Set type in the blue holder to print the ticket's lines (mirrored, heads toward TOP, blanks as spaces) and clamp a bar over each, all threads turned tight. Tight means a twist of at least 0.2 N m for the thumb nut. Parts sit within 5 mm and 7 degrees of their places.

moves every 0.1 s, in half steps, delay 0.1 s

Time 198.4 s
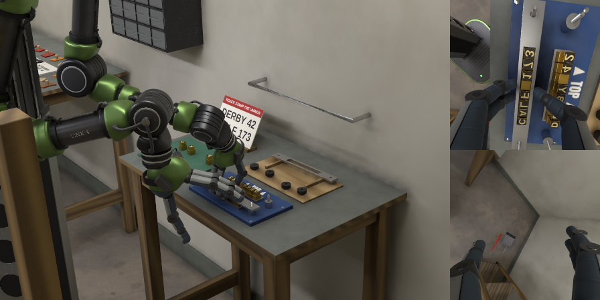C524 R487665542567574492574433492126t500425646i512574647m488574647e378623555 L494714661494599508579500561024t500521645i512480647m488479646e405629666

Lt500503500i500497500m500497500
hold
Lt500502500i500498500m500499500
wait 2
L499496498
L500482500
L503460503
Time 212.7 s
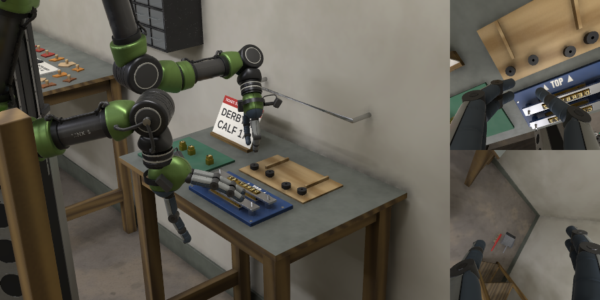C524 R487665543567574492574433492126t500425646i512574647m488574647e378623555 L513697701500600500523501403033t500526645i512476647m488476647e439630670

L505490540499380498500
L507490538499400498500
L507492533499426498500
L507494525499452498500
hold
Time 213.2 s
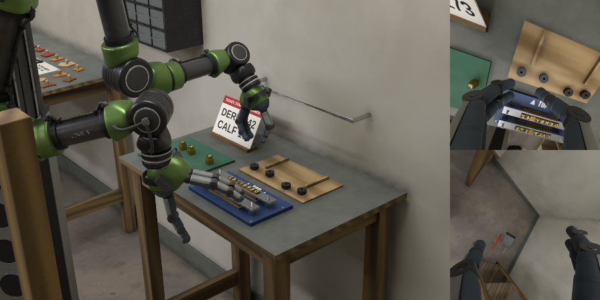C524 R487665543567574492574433492126t500425646i512574647m488574647e378623555 L515695709500600499581500441033t500526645i512476647m488476647e433631667

L500498506
hold
hold
hold
hold
B500499500
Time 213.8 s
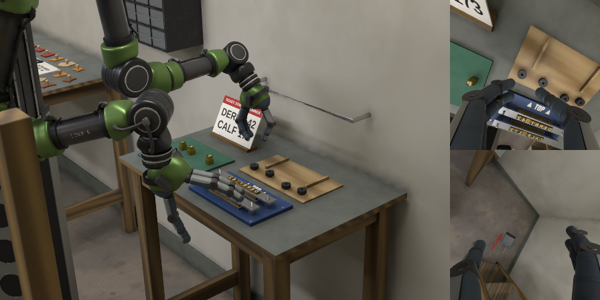C524 R487665543567574492574433492126t500425646i512574647m488574647e378623555 L515695710500600499585499447033t500526645i512476647m488476647e433631666

B498491500
B495477500
B491462499
B489451499
B488447499
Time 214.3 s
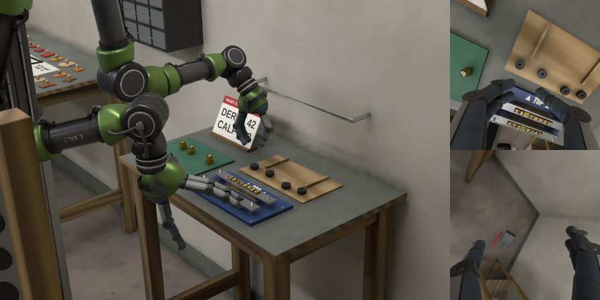C524 R484665533567574492574433492126t500425646i512574647m488574647e375623547 L512696700500600499585499447033t500526645i512476647m488476647e430631658

L496494493502500499500 B489449499
B491457499
B494470500
B497487500
hold
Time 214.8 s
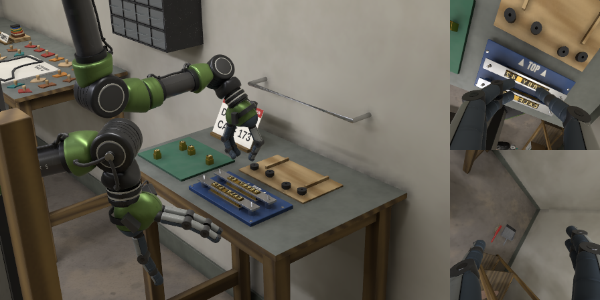C524 R476665507567574493573433491126t500425646i512574647m488574647e368623523 L505694675500600500585500447033t500526645i512476647m488476647e423631634

hold
hold
hold
hold
hold
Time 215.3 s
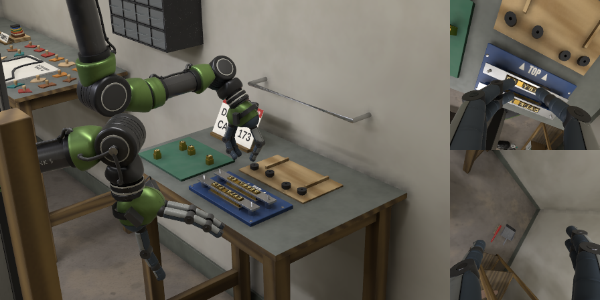C524 R477665511567574492574433492126t500425646i512574647m488574647e367623523 L506695678500600499585500447033t500526645i512476647m488476647e423631634

hold
hold
hold
hold
hold
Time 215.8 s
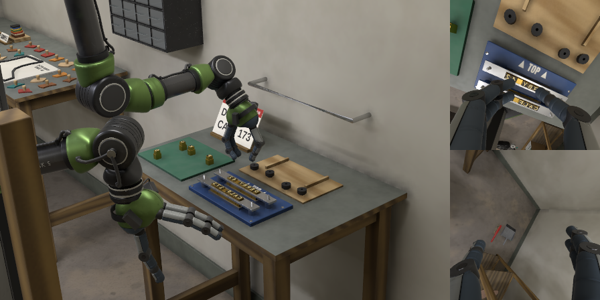C524 R477665510567574492574433491126t500425646i512574647m488574647e367623523 L506695677500600500585500447033t500526645i512476647m488476647e423631633

hold
hold
L504506522500498500500
L510514549500494500500
L519524582500488500500
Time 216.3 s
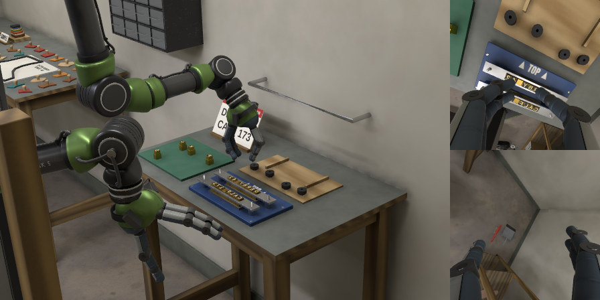C524 R476665509567574492574433491126t500425646i512574647m488574647e367623523 L506695679500600500585500447033t500526645i512476647m488476647e423631634

L524532605500484500500
L526538619500480500500
L527542623500478500500
L525548616502478499500
L520556598502482499500
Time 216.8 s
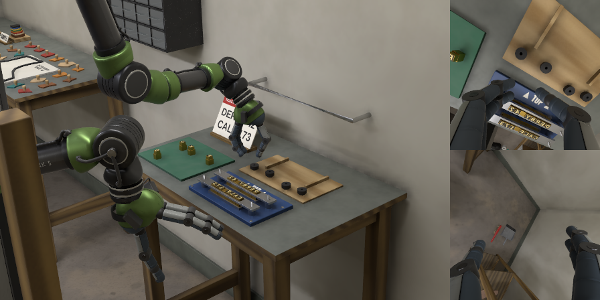C524 R477665510567574492574433491126t500425646i512574647m488574647e367623523 L511702699500600499591500458033t500526645i512476647m488476647e434628646

L513554567502486499500
L504546536
L499530513
hold
hold
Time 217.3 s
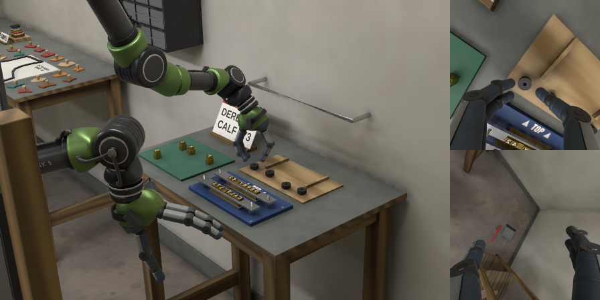C524 R477665510567574492574433491126t500425646i512574647m488574647e367623523 L513712710500600499593500464033t500526645i512476647m488476647e443623658

hold
hold
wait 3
L497496497
hold
hold
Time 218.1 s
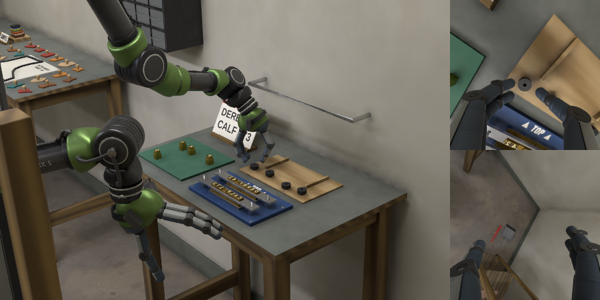C524 R477665510567574492574433491126t500425646i512574647m488574647e367623523 L513712710500600500593500465033t500526645i512476647m488476647e443623658

hold
hold
L499508498
L499520496
L499530496
L499532498t500496500i500506500m500505500
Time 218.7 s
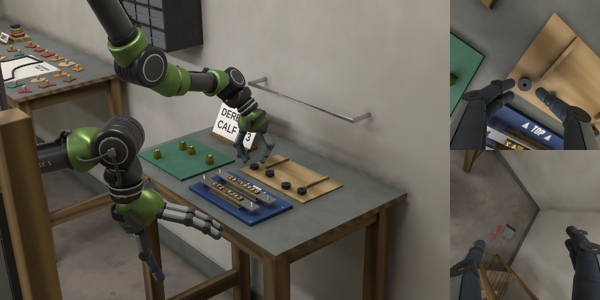C524 R477665510567574492574433491126t500425646i512574647m488574647e367623523 L513714710500600499593500464033t500526645i512476647m488476647e444622659

L499526498t500495500
Lt500495500i500506499m500505500
L498508499t500495500i500506499m500505500
Lt500495500i500506500m500505500
Lt500501500i500501500m500505500
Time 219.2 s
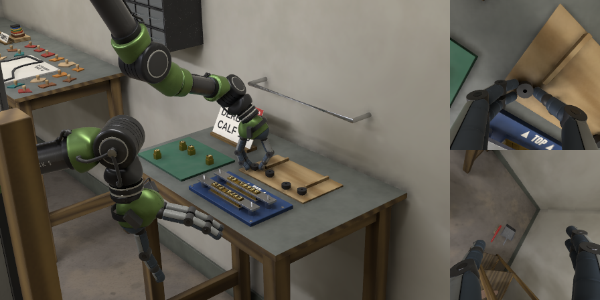C524 R477665510567574492574433491126t500425646i512574647m488574647e367623523 L514718710500600499593500464022t500521645i512482647m488481647e446621661

Lt500501500m500505500
Lm500505500
L498498499m500506500
Lt500498499i500502499m500501499
Lt500494498i500504499m500502498
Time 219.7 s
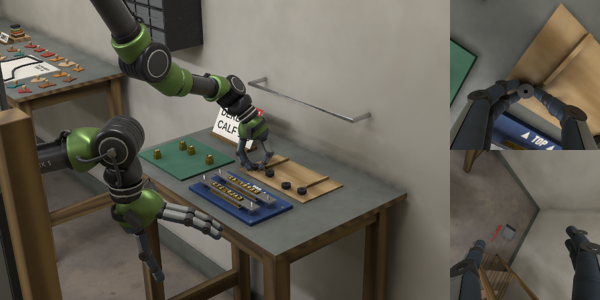C524 R477665510567574492574433491126t500425646i512574647m488574647e367623523 L513718710500600500593500464019t500522646i512483647m488488647e446621661

Lt500491497i500506498m500504497
Li500506498m500506498
hold
Lt500494498m500505498
Lt500495499m500504499
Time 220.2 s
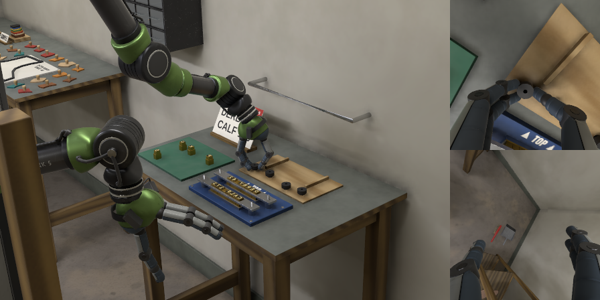C524 R477665510567574492574433491126t500425646i512574647m488574647e367623523 L513718710500600500593500464017t500520645i512483646m488487646e446621661

hold
hold
L499474498500494500500
L497448497500486500500
L491418492500464500500
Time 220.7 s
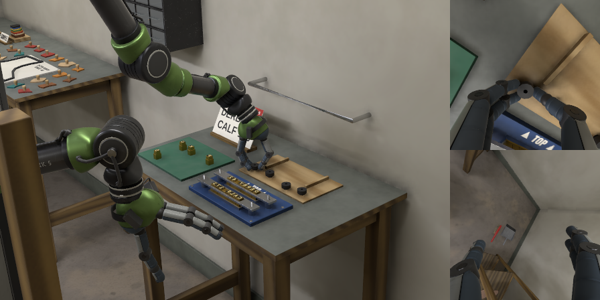C524 R477665510567574492574433491126t500425646i512574647m488574647e367623523 L513717710500600500594500466017t500520645i512483646m488487647e444622659

L478402481500442500500
L450412462500420500500
L421436442500408500500t500493498m500505498
L397462425500402500500t500492497i500507498m500506498
L391478419502404499500
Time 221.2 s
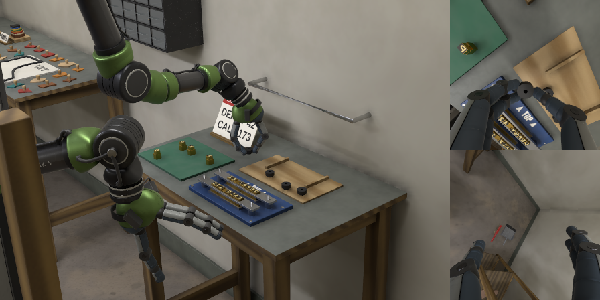C524 R477665510567574492574433491126t500425646i512574647m488574647e367623523 L508703706499600499600501502017t500520645i512483646m488487647e432629645

L399486425502420499500
L418490438501442498500
L445494460501466498500
L471498479500482500500t500494498i500507498
Lt500496499i500506498m500505498
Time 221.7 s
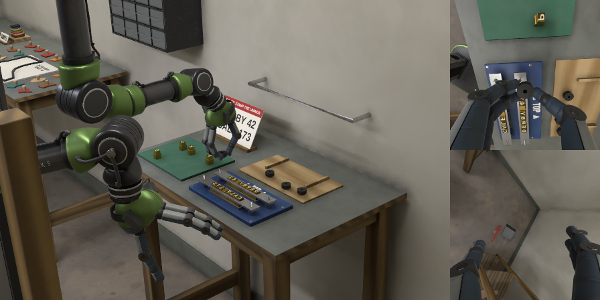C524 R476665510567574492574433491126t500425646i512574647m488574647e367623523 L490700692501600500587499550017t500519645i512483647m488487647e412631625

hold
Lt500495499
hold
hold
hold
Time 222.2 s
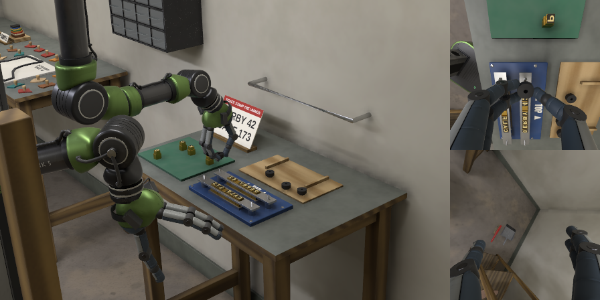C524 R477665510567574492574433491126t500425646i512574647m488574647e367623523 L488700692500600500585500553017t500520645i512484646m488488646e411631624

hold
hold
hold
hold
hold
L498500501
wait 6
L499502498
L501506496
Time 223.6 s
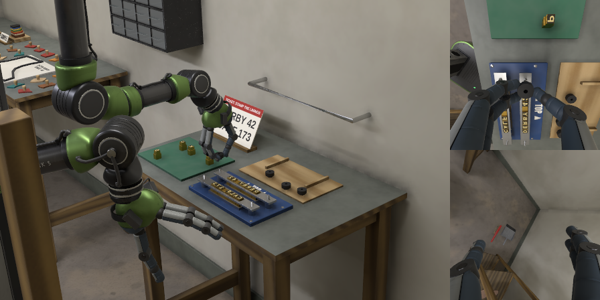C524 R476665510567574492574433491126t500425646i512574647m488574647e367623523 L488700692500600500585500553017t500520645i512484646m488488646e411631624

L501510496
L501512496
L501512496
L501514496
L499512496
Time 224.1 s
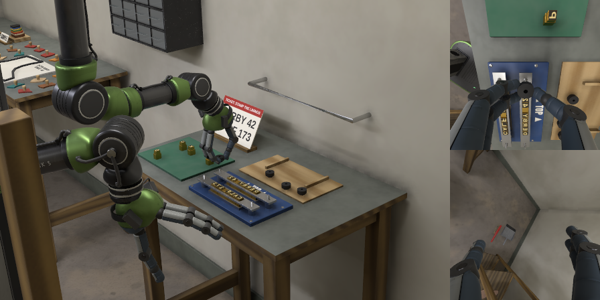C524 R476665510567574492574433491126t500425646i512574647m488574647e367623523 L489702691500600500585500553017t500520645i512484646m488488646e412631624

L499514498
L499514498
L500514500
L498512501m500503499
L498512501
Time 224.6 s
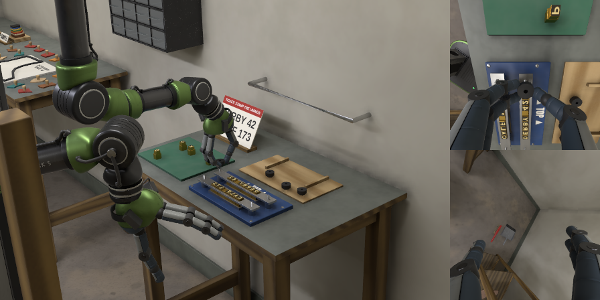C524 R476665510567574492574433491126t500425646i512574647m488574647e367623523 L489705691500600500585500553017t500520645i512484646m488488646e412631624

L498514499
L498514499
L499514498
L500512500
L500512500
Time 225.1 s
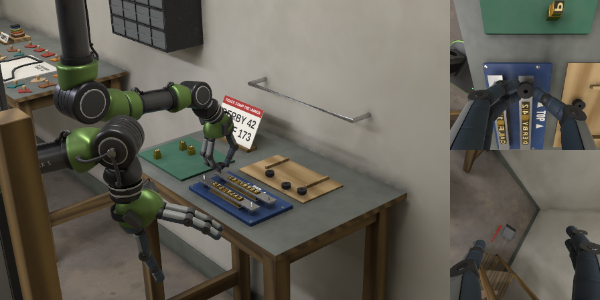C524 R476665510567574492574433491126t500425646i512574647m488574647e367623523 L489708691500600500585500553017t500520645i512484646m488487646e412631625

L498514499
L498514499t500494498m500505498
Lm500504499
hold
hold
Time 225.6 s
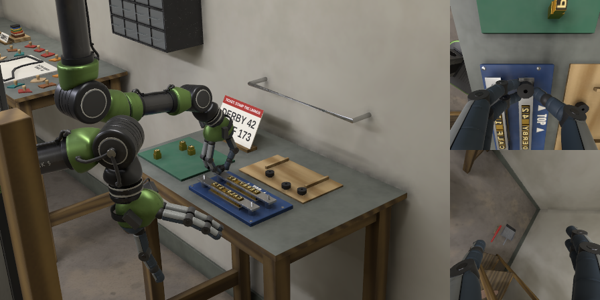C524 R476665510567574492574433491126t500425646i512574647m488574647e367623523 L489710691500600500585500553017t500520645i512483646m488488646e413632625

L500500500500532500500t500492498i500508498m500506498
L500498500500566500500t500488496i500510497m500508497
L501498502500602500500
L501498502499628498500t500490497i500509497m500506498
L502496501499646498500t500493498i500507498m500504499
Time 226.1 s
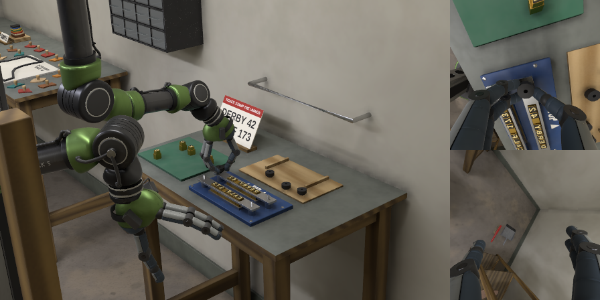C524 R476665510567574492574433491126t500425646i512574647m488574647e367623523 L488710691498600500598502521016t500519645i512484646m488489646e414632626

L502496501499656496500t500492497i500508497
L504498501499660496500t500491497i500509497m500506498
L504498501499662496500
L504498501497662497500i500511496m500507497
L504496501498662499500m500508497
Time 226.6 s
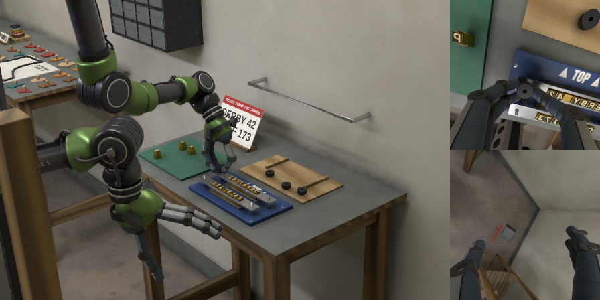C524 R476665510567574492574433491126t500425646i512574647m488574647e367623523 L488710691499600501567501426016t500518645i512483647m488487647e424631638

L506496498502660499500
L503498497512660497500
L503498495519658493500
L502498493523658491500
L502498493520658496500
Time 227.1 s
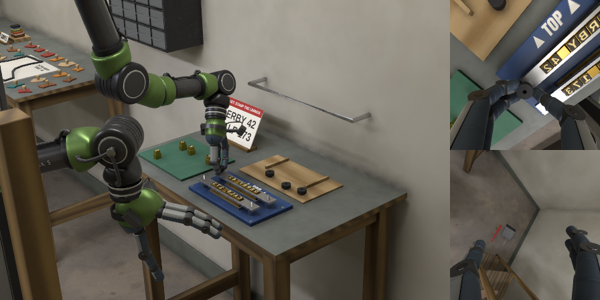C524 R476665510567574492574433492126t500425646i512574647m488574647e367623523 L488710692505600506467507406016t500518645i512483647m488487647e433628646

L505498494512660505500
L505496496503660516500
L507496496496660524500
L507498496495660524500
L505498494497660520500
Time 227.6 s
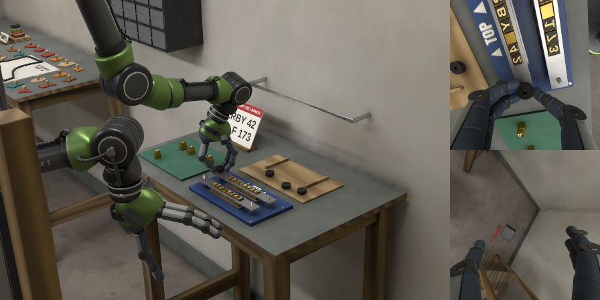C524 R476665510567574492574433492126t500425646i512574647m488574647e367623523 L488710692506600503402506483016t500519645i512484646m488488647e436628644

L501498496501662512500t500489497i500509497
L498498494504664505500t500488496
L498498494504664501500
L497498497504664501500i500507497
L497498497504664499500
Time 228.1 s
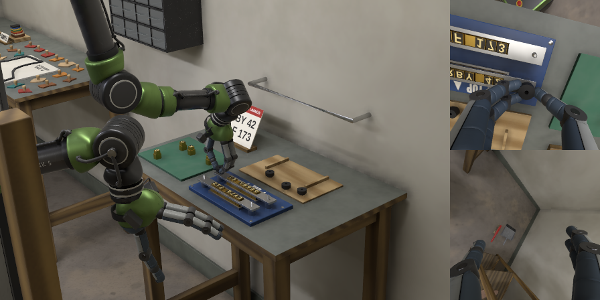C524 R477665510567574492574433491126t500425646i512574647m488574647e367623523 L489710691500600498439502579016t500521645i512486646m488490646e430630636

L497498497504664499500
L499498498503656497500t500493498i500504499m500503499
L500498500505640496500t500499500i500501500m500501500
L500498500505626496500t500501500i500499500m500498500
L501496502505600494500t500502500i500497500m500497500
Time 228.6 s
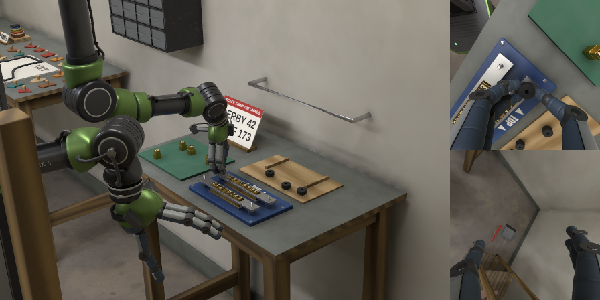C524 R476665510567574492574433491126t500425646i512574647m488574647e367623523 L489710691498600498544503590019t500523646i512485646m488489646e414632627

L501496504505566494500t500503500i500496500m500495500
Lt500505499i500493500m500490500
Li500493500m500489500
Lt500501500
Lt500498500
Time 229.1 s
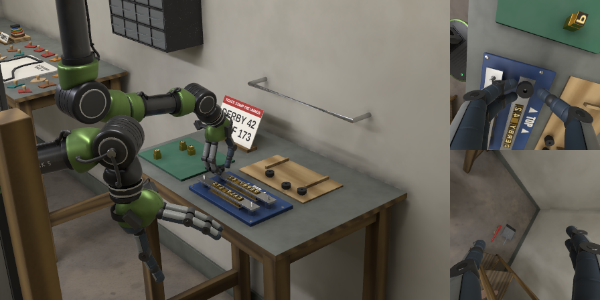C524 R476665510567574492574433491126t500425646i512574647m488574647e367623523 L489710691500600500568500573033t500528645i512477646m488478646e413632625

Li500498501m500497501
L499500498500484500500
L499498498500454500500
L499498498500422500500
L500496500500392500500
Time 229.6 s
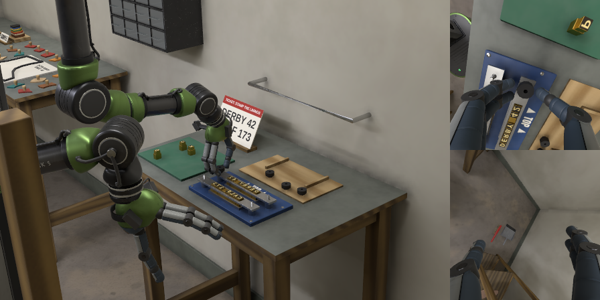C524 R476665510567574492574433491126t500425646i512574647m488574647e367623523 L489710691500600499558500581034t500526645i512475647m488475647e413632625

L499496502502370501500
L501496504502352501500
L501496504504344501500
L501496504504340501500
L501496502502338501500
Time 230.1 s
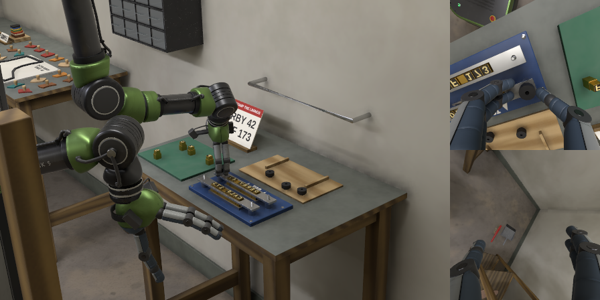C524 R476665510567574492574433491126t500425646i512574647m488574647e367623523 L489710691500600499472501596034t500526645i512475647m488475647e421631631

L499496502501338502500
L498496501501338502500
L496496499501338496500
L495498497502340485500
L493498498504342478500
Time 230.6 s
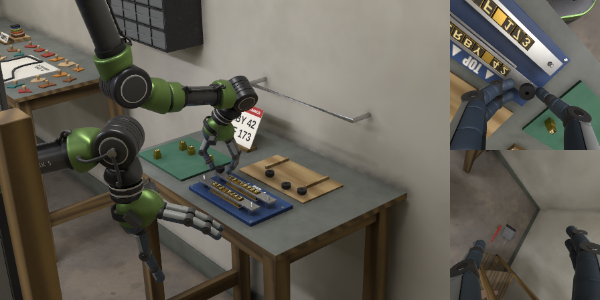C524 R477665510567574492574433491126t500425646i512574647m488574647e367623523 L489710691502600501402502519034t500526645i512475647m488475647e436629641

L493498496503342474500
L495496497499342482500
L497498497490342493500
L500496500480342504500
L501498502474342512500
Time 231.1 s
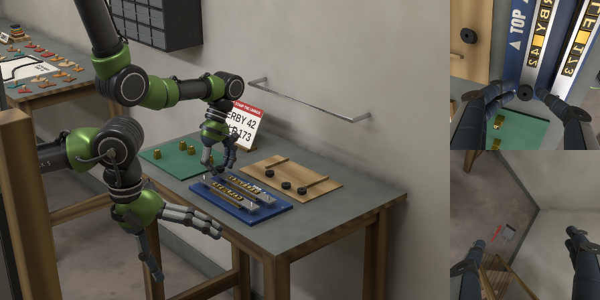C524 R476665510567574492574433491126t500425646i512574647m488574647e367623523 L489710691508599509445512417034t500526645i512475647m488475647e434629644

L501498502476342509500
L500498500483342505500
L497496497490340501500
L496496495494340500500
L496496495498338499500
